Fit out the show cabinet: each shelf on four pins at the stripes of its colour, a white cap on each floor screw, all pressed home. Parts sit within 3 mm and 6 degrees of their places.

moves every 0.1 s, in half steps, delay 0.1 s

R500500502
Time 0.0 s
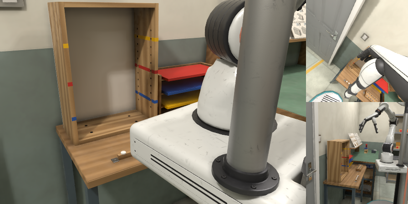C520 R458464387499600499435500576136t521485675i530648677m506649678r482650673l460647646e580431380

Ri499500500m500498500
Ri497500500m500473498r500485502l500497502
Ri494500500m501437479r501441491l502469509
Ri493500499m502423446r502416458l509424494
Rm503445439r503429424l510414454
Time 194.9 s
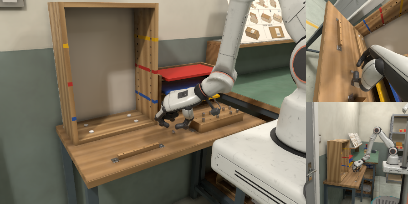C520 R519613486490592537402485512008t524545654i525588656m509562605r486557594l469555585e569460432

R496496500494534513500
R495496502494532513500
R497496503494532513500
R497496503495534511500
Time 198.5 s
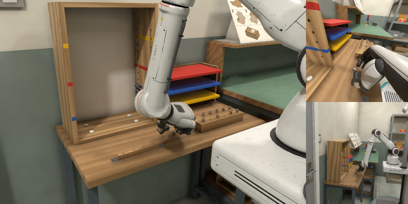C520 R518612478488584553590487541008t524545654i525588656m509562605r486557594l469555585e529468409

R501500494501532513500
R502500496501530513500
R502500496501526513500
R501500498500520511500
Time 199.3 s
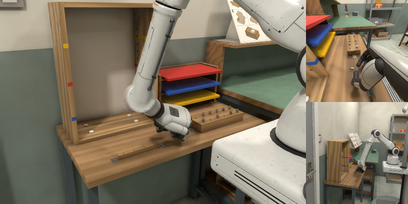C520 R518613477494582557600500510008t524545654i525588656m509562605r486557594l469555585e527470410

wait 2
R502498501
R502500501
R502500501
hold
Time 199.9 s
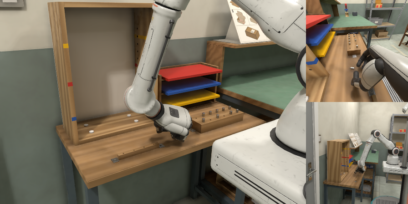C520 R518614477494582557600500510008t524545654i525588656m509562605r486557594l469555585e527471411

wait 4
R509502510
R514506519502498501500
R517508522502496501500
R515506520
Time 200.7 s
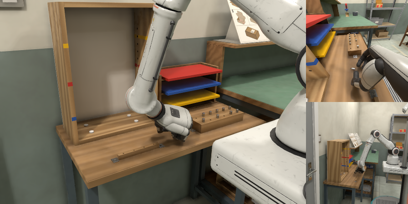C520 R520615479494582557599500510008t524545654i525588656m509562605r486557594l469555585e527472412

R511508511
R506512502
R503512499
R502510501
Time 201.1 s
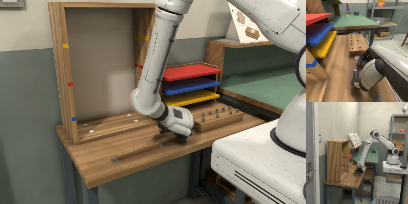C520 R521617482493582557599500512008t524545654i525588656m509562605r486557594l469555585e527473415

hold
R503500499
hold
hold
hold
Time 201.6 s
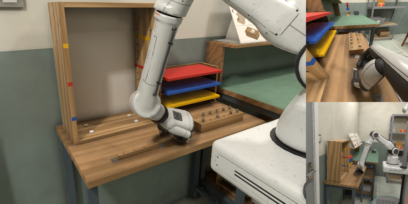C520 R521619482493582557599500512008t524545654i525588656m509562605r486557594l469555585e526475415

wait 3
R501502498500498500500
R501504498
R503504499
R503504499
R503504499
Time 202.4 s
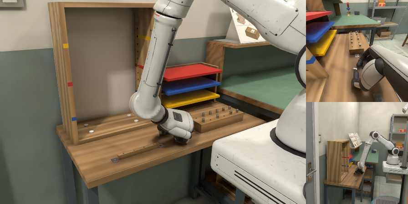C520 R521620482493582557599500512008t524545654i525588656m509562605r486557594l469555585e526475415

R503504499
R503498499
Rt500500501
R502498501
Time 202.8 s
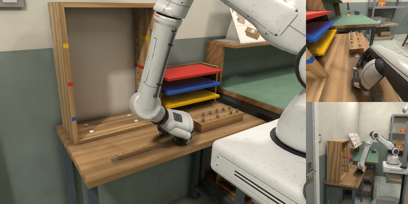C520 R521620482493582557599500512008t524545654i525588656m509562605r486557594l470555585e526475415

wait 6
R501496498t499500500
R501496498498502499500t500503500i500497500
R501496498t500505500i500495500
R500498500500500500500
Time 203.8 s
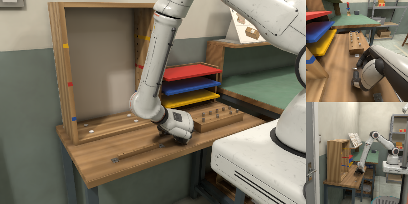C520 R521620482493582557599500512007t524546655i525587656m509562605r486557594l470555585e526475415

Rt500503500i501495500
R503498499t500503500i501495500
Ri501495500
Rt500503500i500495500
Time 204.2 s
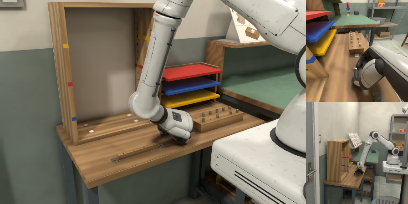C520 R521619482493582557599500512000t525551655i526582657m509562605r486557594l470555585e526475415

Rt500504500i499500500
Rt500500499i500499500
Rt501503498i501496498m500500498r500500499l501500499
Rt501506496i502491495m500499495r500500496l501501496
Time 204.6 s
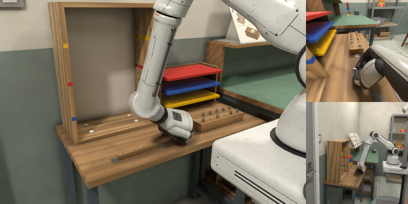C520 R521619482493582557599500512000t525553655i526580657m509562606r486557594l470555585e526475415

Rt501510495i502489494
Rm500500495r500500496l501501496
R503496499t501511495m500500495r500500496l501501496
R503494499r500500496
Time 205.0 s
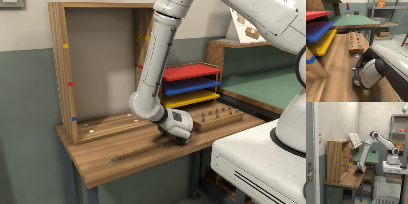C520 R521619482493582557599500512000t525552655i526578657m509561600r486557590l470556581e526475415

R502494501m500500496r500501496l500501497
Rm500500496r500501496l500501497
hold
Rm500500496r499501496l500501497
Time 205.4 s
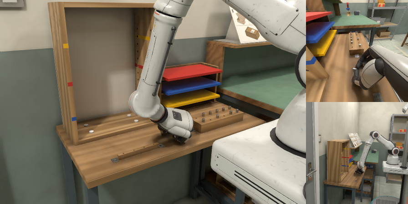C520 R521619482493582557599500512000t525552655i526578657m509562595r486558585l470558576e526475415

hold
Rm500501497r499501497l500501498
Rm500502498r500502498l500501498
hold
hold
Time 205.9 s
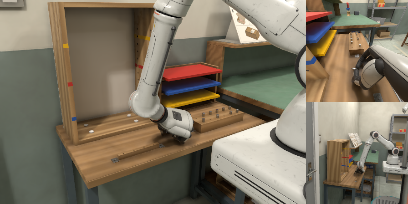C520 R521619482493582557599500512000t525552655i526578657m509563590r486559580l469560572e526475415

R503492499t500508496i501492496r499502499
R503484499t500507497i501493497
R501472498499498497500t500506497i501494497
R502466501497496497500t500505498i501495498
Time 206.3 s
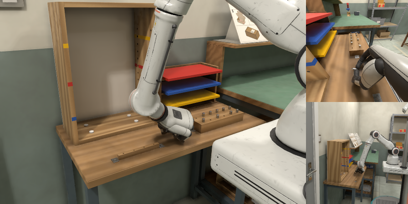C520 R521617482494582557599500512000t525552655i526578657m509563589r485561579l469560572e527474415

R503472503493490491500t500504498i501496498r500500501l500499501
R506482507488484482500m500500501
R508486508485480478500t500503498m500500502r500499502l501499502
R509484510485478478500i500497498m500499503r500499502l502499502
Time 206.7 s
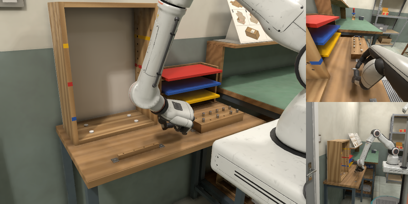C520 R522612482497587550597491522000t525552655i526578657m509563590r486561580l468559573e530470413

R512484512483478478500m500499503r500499503l501499503
R516486513484478476500i500497499m500499503
R518486514486478477500m500500503r500499502
R518486514485478478500l501500501
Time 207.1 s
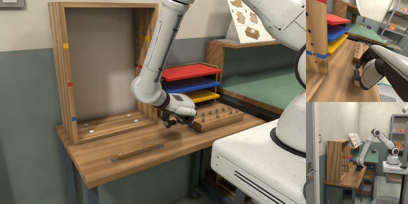C520 R525609484505592539589478540000t525552655i526578657m509562593r486560583l469558576e532468414

R518484514483478478500m500500502r500500501l501500501
R520486515484478476500r500500501
R520486515484478476500r500500501l501499501
R520486515486478477500
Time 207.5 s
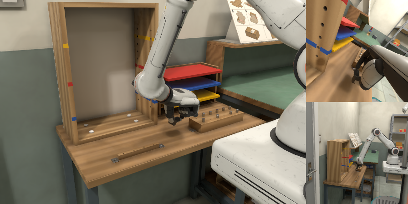C520 R529606487516595528576470558000t525552655i526578657m509562595r486559585l469558577e535466416

R519486517486480477500m500500501
R522488516484480476500
R520486515483478478500
R520486515485478478500
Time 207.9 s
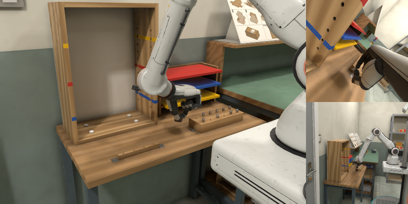C520 R534604490529594520559466573000t525552655i526578657m509562596r486559585l470557577e537465417

R520486515486480477500
R520488515484480476500t499502499
R520490515484478476500
R520490513484478476500
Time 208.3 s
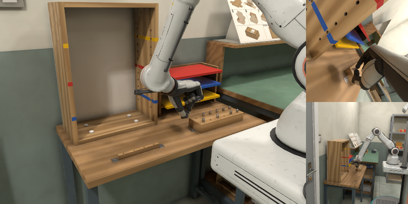C520 R539601494543589514540467585000t524552655i526578657m509562596r486559585l470557577e540464418

R519490512484480476500
R518490514484480476500
R519492512484478476500
R517494512486478477500
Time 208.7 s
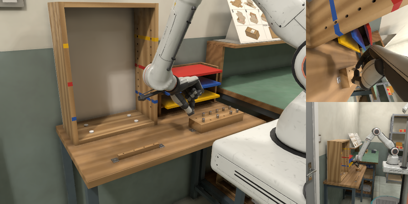C520 R543599497557581511520473594000t524552655i526578657m509562596r486559585l470557577e541464420

R516496509483480478500
R516498509483480478500
R514498508484480476500
R512500507484480476500
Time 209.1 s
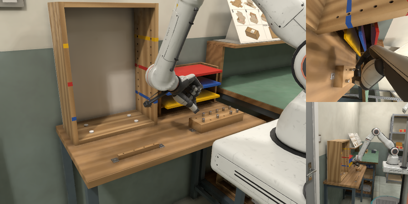C520 R547598499570571511501484599000t524552655i526578657m509562596r486559585l470557577e542465422

R508504506485480478500
R506506502486482481500
R504506500489484485500
R503506499491488490500
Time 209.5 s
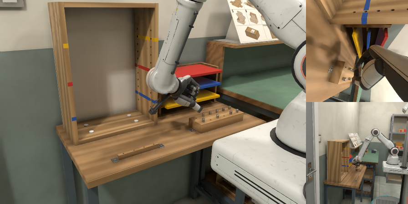C520 R549598501579560514485497599000t524552655i526578657m509562596r486559585l470557577e541467423

R501508498495494496500
R500508500
R503506499
R503504499
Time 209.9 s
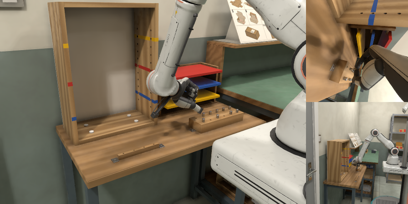C520 R549600501581557516481500598000t524552655i526578657m509562596r486559585l470557577e540468424

hold
R501500498500500500500
hold
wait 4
R495502496514500504500
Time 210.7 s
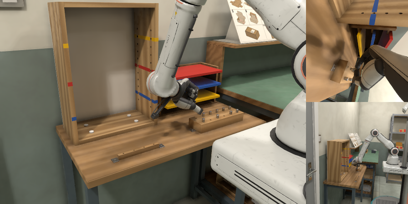C520 R549601500580557516481500598000t524552655i526578657m509562596r486559585l470557577e540468424

R488508493524500506500
R490512493518500503500
R497510497
R503510499
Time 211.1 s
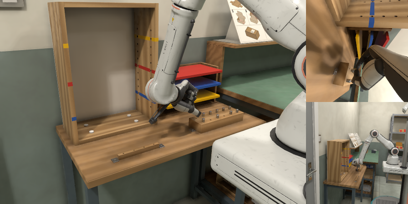C520 R547602500579557522481489598000t524552655i526578657m509562596r486559585l470557577e536471424

R503508499
R503506499
hold
R502500501
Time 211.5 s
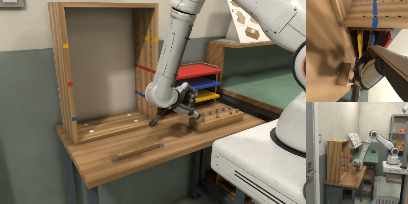C520 R547604500579557522481488598000t524552655i526578657m509562596r486559585l470557577e535473425

hold
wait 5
R501500498
R501502498
R501502498t501502499r500500501l500500501
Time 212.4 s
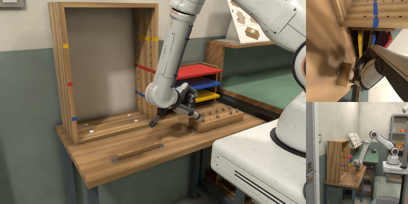C520 R547605500579557522481488598000t524552655i526578657m509562596r486559585l470557577e535473425

R503502499
R503502499
R503504499
hold
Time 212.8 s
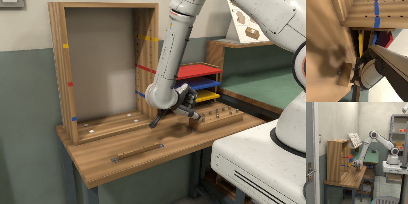C520 R547606500579557522481488598000t524552655i526578657m509562596r486559586l469557578e535474425

hold
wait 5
R500500500i500498498
Rt500501500i500499500
R503500499t500499500i500501500
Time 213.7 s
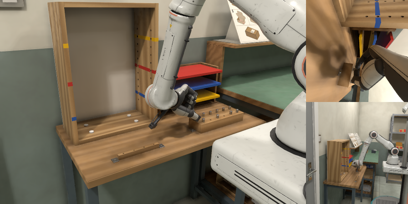C520 R547606500579557522481488598000t524552655i526578657m509562596r486559586l469557578e535475425

Rt500498500i500502500
Rt500497500i500502500
Rt500495500i499507500m500500503r500499502l500499502
Rt500494500i499508500m500499505r500500503l501499503
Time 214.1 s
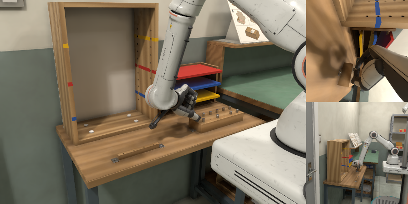C520 R547606500579557522481488598000t524549655i526580657m509562596r486559586l469557578e535475426

Rt500497500m500498505r500500503l501499504
Rm499499504r500500503
Rm499500503r500500503l500500503
hold
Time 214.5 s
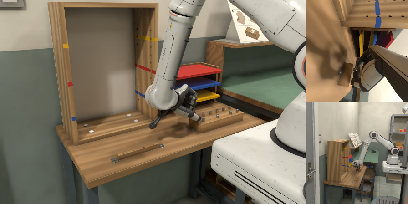C520 R547606500579557522481488598007t524545655i525588657m509560602r486558590l470555582e535475426

Rm500501502r500499502
R501496498m500501502l501500501
R501488498r500499502
R503482499t500503500i500497500
R503476499500498504500t500502499i500497499m500501499r500500499l500500499
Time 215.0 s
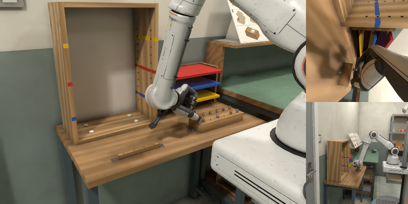C520 R547605500579557522481488598008t524545655i525588657m509561605r486557593l470555584e535474425

R506474496503498508500t500502500m500501501r499500500l501500500
R514478482504498515500t500501499i500498499m500501500r500500499l500500499
R522488468504498521500t500501499i500498499m500500497r500500497l500501497
R528494460505496524500t500499500i500499500m500500501r500500501l500500501
